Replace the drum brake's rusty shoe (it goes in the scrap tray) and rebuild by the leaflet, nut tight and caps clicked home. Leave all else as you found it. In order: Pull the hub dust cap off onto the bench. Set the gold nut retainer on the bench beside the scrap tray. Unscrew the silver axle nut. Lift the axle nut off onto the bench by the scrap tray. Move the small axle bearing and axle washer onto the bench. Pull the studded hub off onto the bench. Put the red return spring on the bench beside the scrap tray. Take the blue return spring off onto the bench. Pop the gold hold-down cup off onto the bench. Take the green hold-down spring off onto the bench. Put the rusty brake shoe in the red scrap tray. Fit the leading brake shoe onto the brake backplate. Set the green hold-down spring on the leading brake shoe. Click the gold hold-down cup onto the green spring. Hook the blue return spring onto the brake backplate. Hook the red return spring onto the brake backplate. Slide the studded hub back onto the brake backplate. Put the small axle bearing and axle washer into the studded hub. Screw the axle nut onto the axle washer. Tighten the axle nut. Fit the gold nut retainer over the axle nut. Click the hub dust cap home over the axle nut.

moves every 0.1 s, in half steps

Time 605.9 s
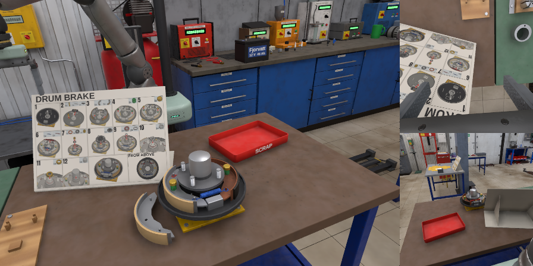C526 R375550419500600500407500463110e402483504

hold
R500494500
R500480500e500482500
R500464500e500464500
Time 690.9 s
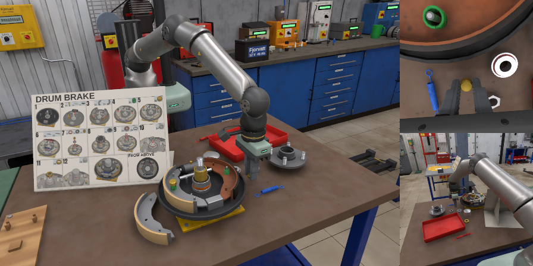C526 R533619408499600500464499593018e483518471

R502532501
R500516500
R500508500500500500513
hold
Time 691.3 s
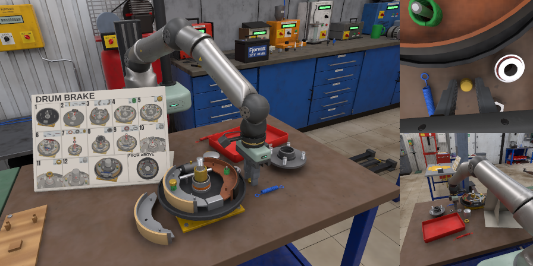C526 R533622408500600500464500593031e484521471

hold
hold
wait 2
R500488500
R500474500
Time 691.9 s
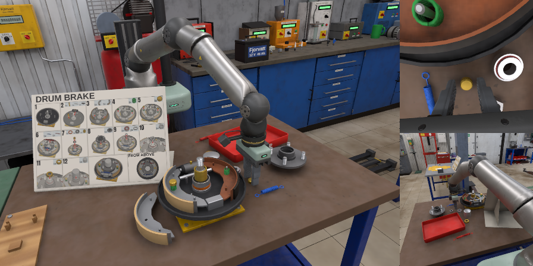C526 R533620408500600500464500593031e484520471

R498454499
R493438495500500500495
R481424489
R468416482e468456501
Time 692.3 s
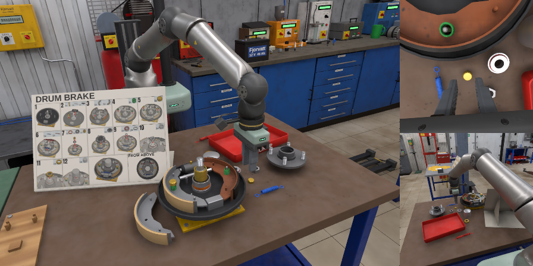C526 R531606407500600500464500593026e481513473

R453424472
R439440462
R437468462
R444494468
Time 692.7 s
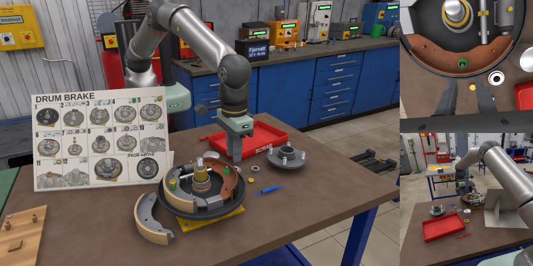C526 R518595399500600500464500593026e473506471

R463512480
R483518489
R495514496
hold
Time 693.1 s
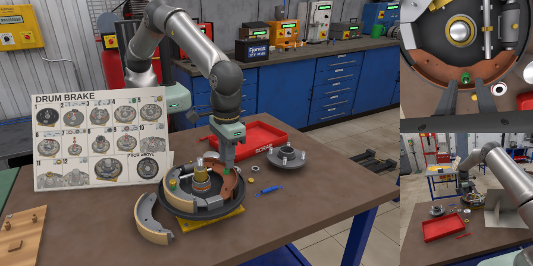C526 R514598397500600500464500593026e471507469

hold
hold
R500508500500498500500
R500516500
R501526498
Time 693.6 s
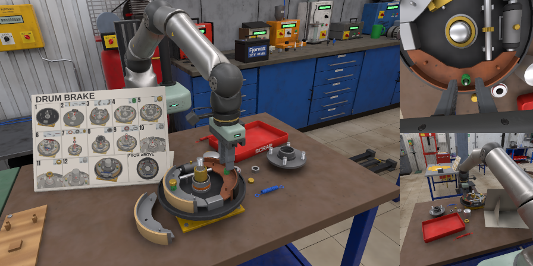C526 R514599397500600500463500593026e471508469

R500530500498500499500
R500522500
R500510500
hold
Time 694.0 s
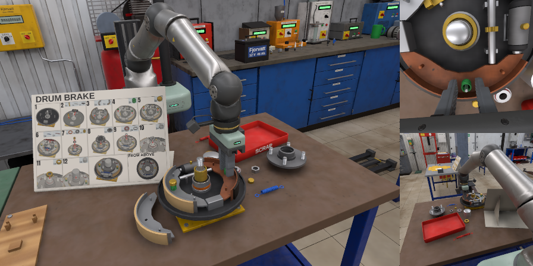C526 R514604397500600499463500593026e471510468

hold
R500500500500500500474
hold
hold
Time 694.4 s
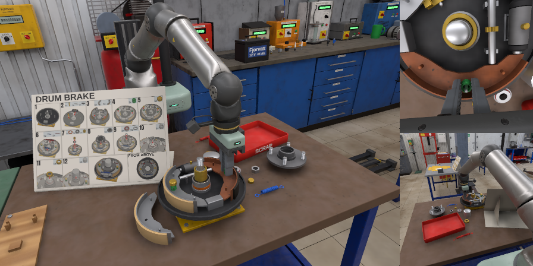C526 R514604397500600500463500593014e471510468

hold
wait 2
R500490500
R500478500
R502466501
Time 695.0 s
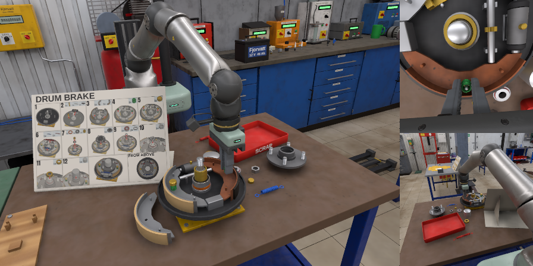C526 R514602397500600499463500593014e471509469

R504462501
R515472506
R529490513
R548512520
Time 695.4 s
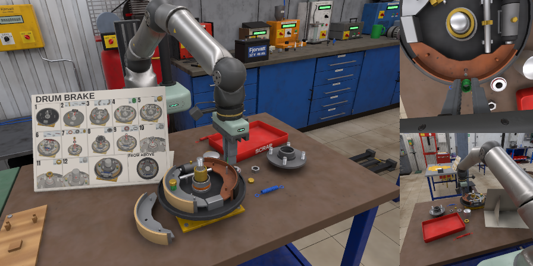C526 R518596398500600500463500593014e472507470

R559530524
R569542528
R572550531
R571556528
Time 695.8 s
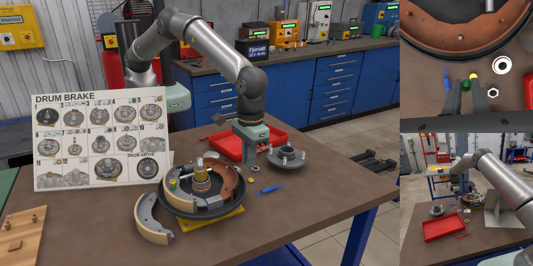C526 R532605404500600500463500593014e481514472

R563560526
R550558521
R537552516
R518540509
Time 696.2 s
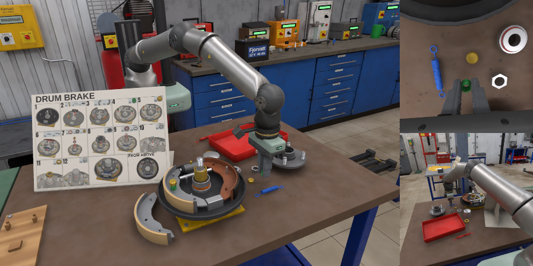C526 R544617409500600500463500593014e489525473

R506528502
R500516500
R500508500500500500512
hold
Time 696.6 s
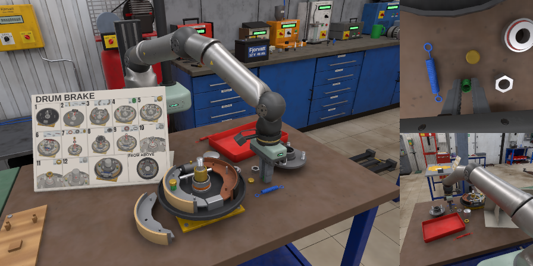C526 R544621409500600499463500593016e490528472

hold
hold
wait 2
R500490500
R500476500500496500500
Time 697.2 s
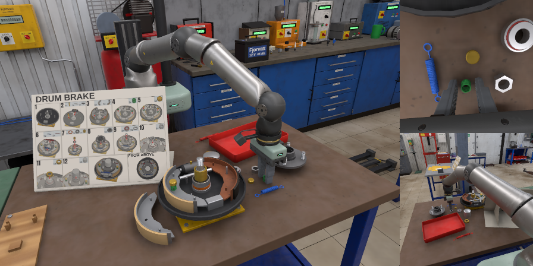C526 R544621409500600500463500593026e490527473

R494460498500482500500
R487446495500462500500
R471434487500442500500e464456487
R452432480502428501530
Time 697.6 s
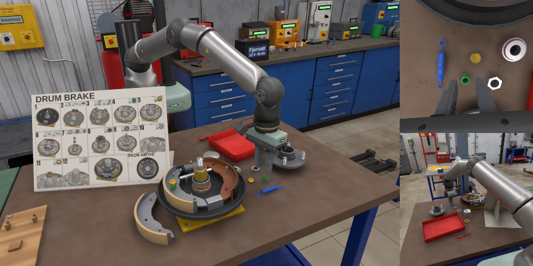C526 R541609408500600499439500579026e485519472

R438436472502422501500
R433444473500420500500
R428454471500420500500
R426466468502420501500
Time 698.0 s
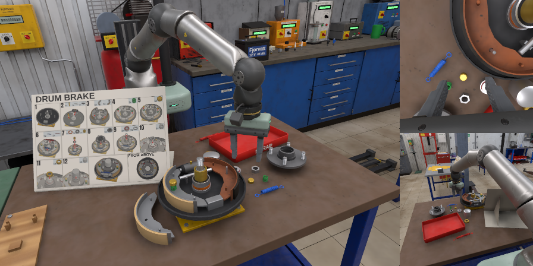C526 R526597402500600499404500530056e472509469

R438486472502420501500
R452504480500424500500
R473516488500436500500
R488520493500452500500
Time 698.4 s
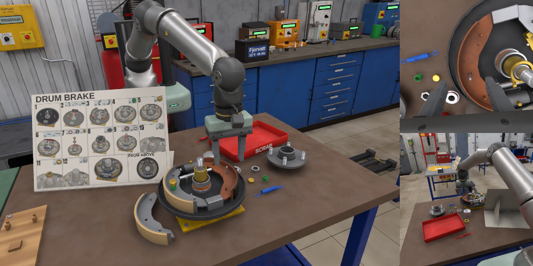C526 R515596397500600500403500474056e464508465

R498514499500474500500
hold
hold
R500502500
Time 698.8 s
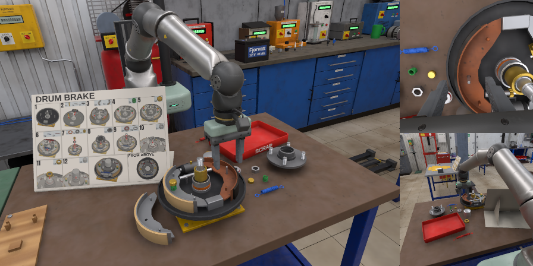C526 R515598397500600500407500463056e463509464

hold
R500508500
R499516502
R499524502
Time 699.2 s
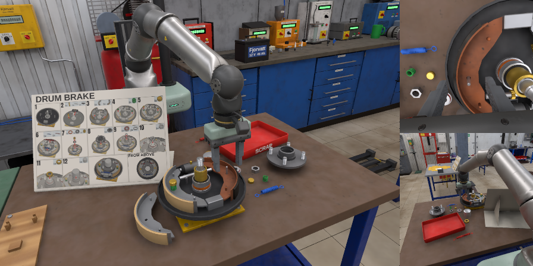C526 R515601397500600500407500463056e463510464

R500528500
R501530498
R500530500
R500520500
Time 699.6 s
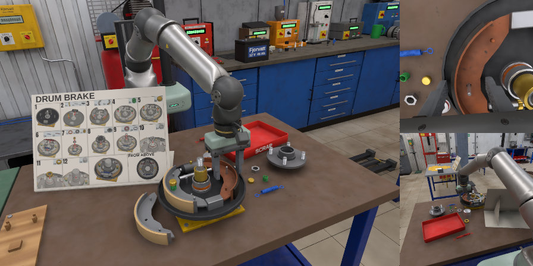C526 R515607397500600500407500463056e464513463

R500508500
hold
R498500499499500502460
R498500499499500502460
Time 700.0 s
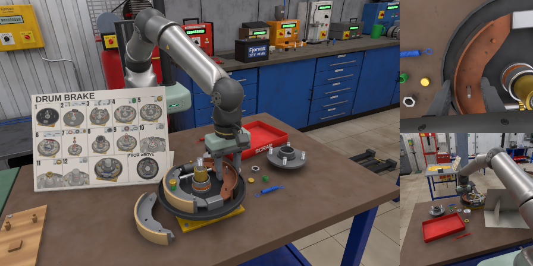C526 R515608397499600500407499463041e464513463

R500500500500500500460
hold
hold
hold
R500488500
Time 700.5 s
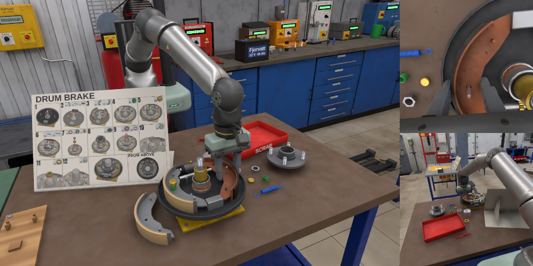C526 R515608397500600500407500463041e464513463

R500472500
R500458500
R502454505500498500500
R509462522500486500500
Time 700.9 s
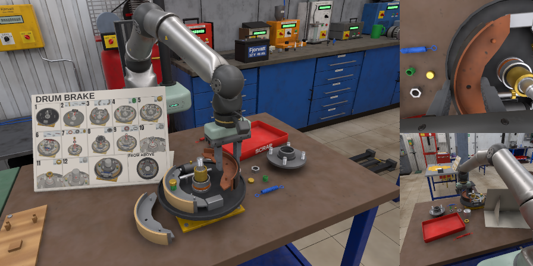C526 R515599398500600500408500461041e463509465

R516472544500470500500e488464515
R523476570500454500500
R527476587502444501500
R534476598502438501500
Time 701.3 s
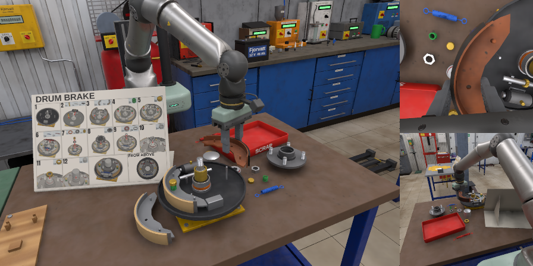C526 R521594415500600500428500430041e461499470

R535478601500438500500
R534480602500438500500
R534480602502438501500
R534484602502438501500
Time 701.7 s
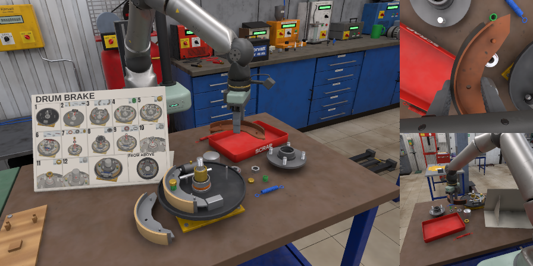C526 R528590437500600500469500405041e460489478

R534486602500438500500
R534488602500438500500
R535490601502438501500e506486517
R530496590502438501500e507492511
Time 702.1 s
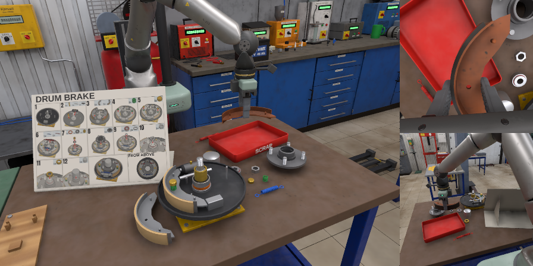C526 R536588460499600500518500402041e462484483

R524502577500440500500e508498507
R518508554500450500500
R510510529500464500500
R504508512500480500500
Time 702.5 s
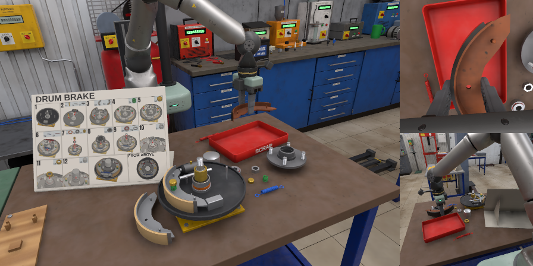C526 R539590470499600500550500413041e463484484

hold
hold
R500498500
R500500500
R500508500
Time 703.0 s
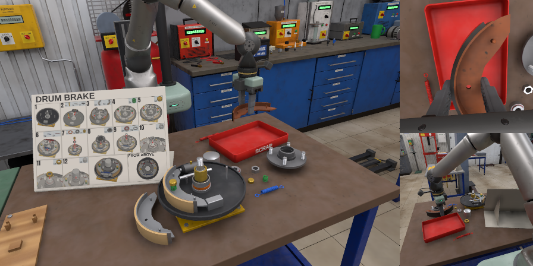C526 R539590470499600499551500414041e463485484

R500520500501500498500
R500538500
R500556500
R500572500
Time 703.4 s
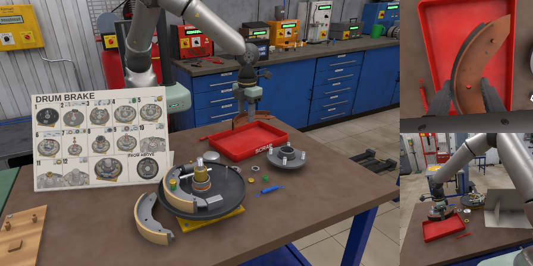C526 R540601470500600500551500414041e466488481

R500580500
R500572500501500498500
R500560500
R500542500500500500500
